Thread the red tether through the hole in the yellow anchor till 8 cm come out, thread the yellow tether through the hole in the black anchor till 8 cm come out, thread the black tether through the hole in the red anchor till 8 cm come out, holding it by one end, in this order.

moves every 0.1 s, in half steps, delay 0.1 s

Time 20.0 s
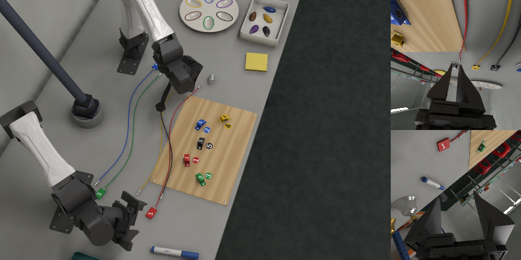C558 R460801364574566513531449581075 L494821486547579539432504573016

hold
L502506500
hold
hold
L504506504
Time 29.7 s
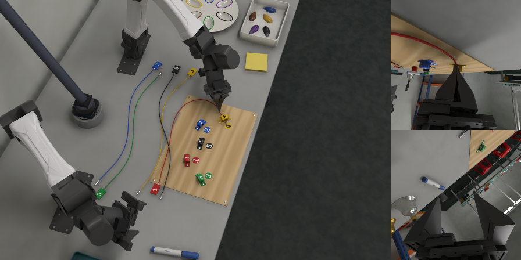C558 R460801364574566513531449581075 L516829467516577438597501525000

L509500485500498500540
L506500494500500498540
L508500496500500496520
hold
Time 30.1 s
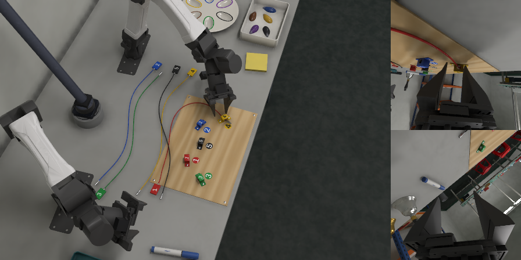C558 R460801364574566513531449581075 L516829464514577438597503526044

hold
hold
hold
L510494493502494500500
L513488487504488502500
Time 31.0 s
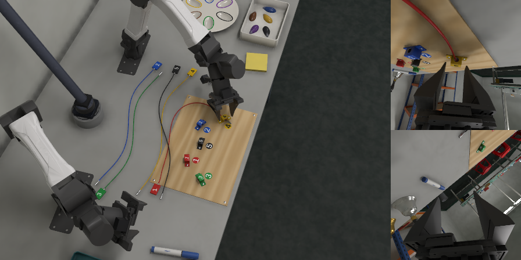C558 R460801364574566513530449581075 L521827458520580444593502537041

L515518477506490504500
L511516489
L506512498
hold
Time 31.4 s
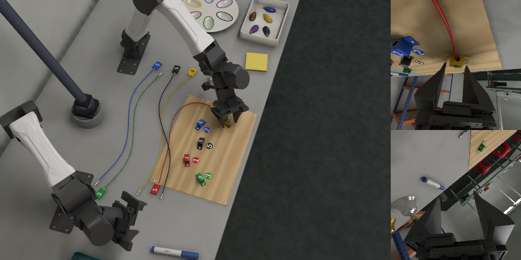C558 R460801364574566513531449581075 L524830455522583448591503542041

hold
L504500498500498500460
L504500498500498500460
L502500500500498500472
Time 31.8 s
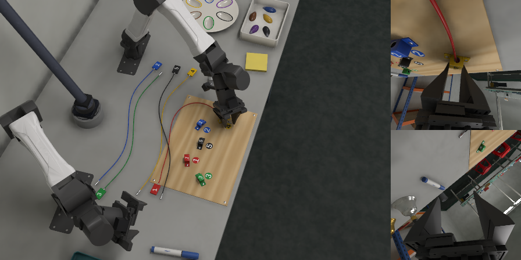C558 R460801364574566513531449581075 L524830454522583448590503542017

hold
L502502502500500500500
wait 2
L507502488
L512502469502500500500
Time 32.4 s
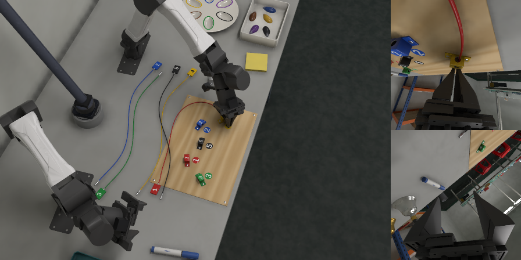C558 R460801364574566513531449581075 L524830454521583448590504542004

L521502451
L526504438504498500500
L526506430504498502500
L526504430504500502500
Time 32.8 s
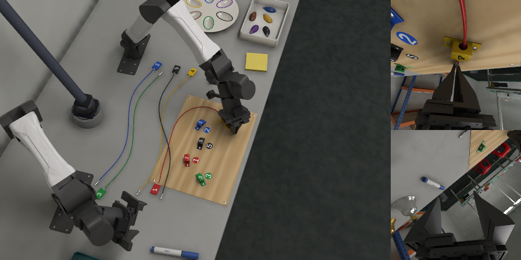C558 R460801364574566513531449581075 L528830444521583449590503543004

L521502443504500502500
L513504455504500502515
L506504474
hold
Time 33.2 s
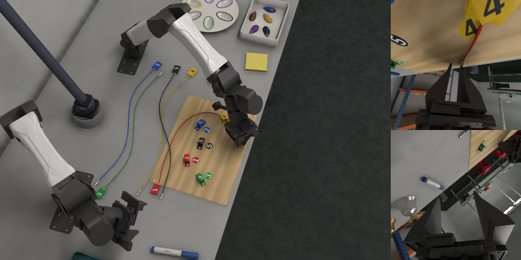C558 R460801364574566513531449581075 L532830434521584450591503542019

hold
hold
hold
L500496498500500502496
L496484496500502502500
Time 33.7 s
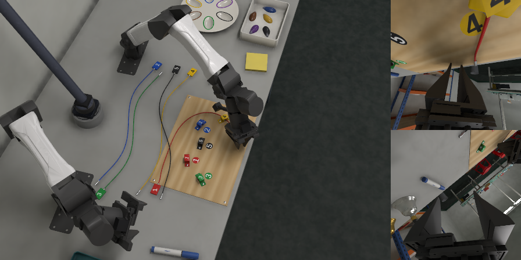C558 R460801364574566513531449581075 L532830434521584451591503542019

L481462491498510500500
L463446486496518500500
L437438478494526500500
L416444469494532500500
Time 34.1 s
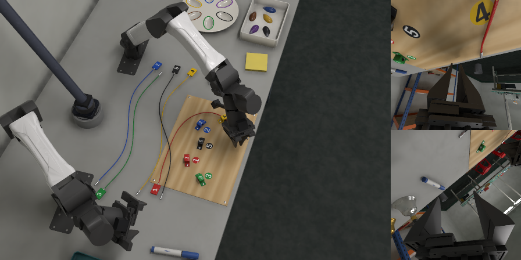C558 R460801364574566513531449581075 L528823432517584448593504536015

L400466462494538498500
L391486461492540498500
L389494459492542500500
L389496457492542500500
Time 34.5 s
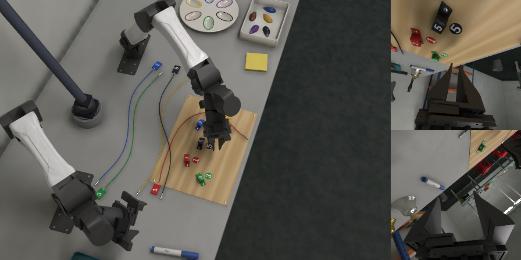C558 R460801364574566513531449581075 L510818425504581442599504513015

L389496459490542499500
L385498461490542499500
L385500459490542499500
L385502455492542498500
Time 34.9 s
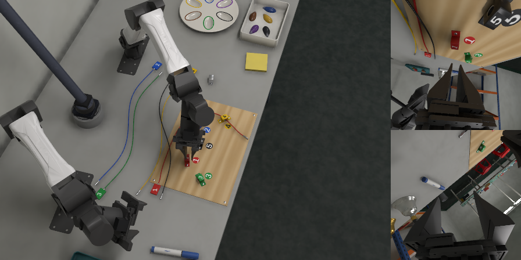C558 R460801364574566513531449581075 L489818417488578439599504486015

L387504455492542498500
L393506458490540499500
L402510466490538499500
L416516473492534498500
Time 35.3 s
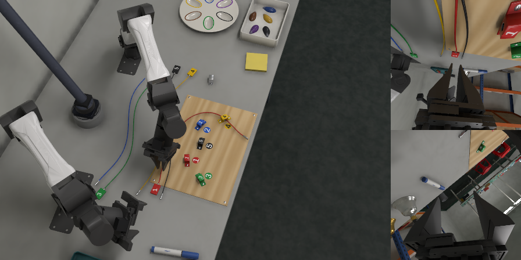C558 R460801364574566513531449581075 L469819409473575440592502461015

L439530478496526500500
L463538482496518500500
L481530485496512500500
L491520489
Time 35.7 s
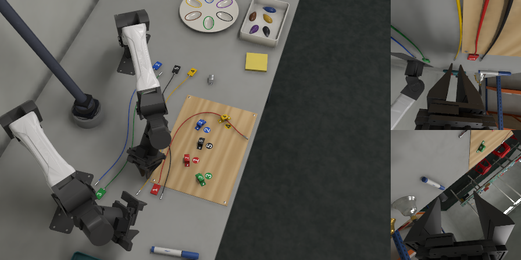C558 R460801364574566513531449581075 L459824406464574442585500448015

L496512494
hold
hold
hold
L498510498500498502500
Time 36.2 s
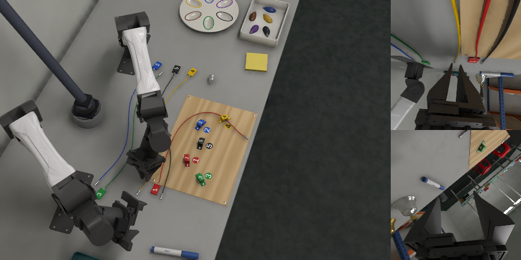C558 R460801364574566513531449581075 L458825405464573442584500446015

L498516498502496502500
L498522498502494504500
L498524498502494502500
L498522498
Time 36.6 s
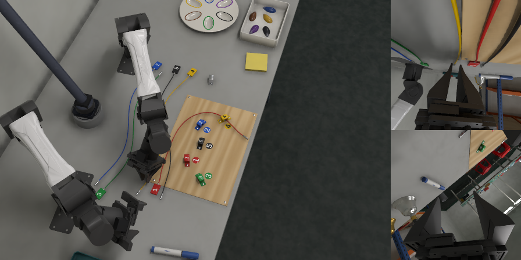C558 R460801364574566513531449581075 L458828405464573442586502449015

L500518498
hold
hold
L500508498502500500484
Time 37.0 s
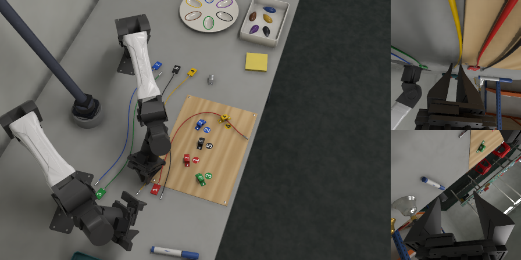C558 R460801364574566513531449581075 L457830404464573442586502449016

hold
L504508498
L508506496498498496500
hold
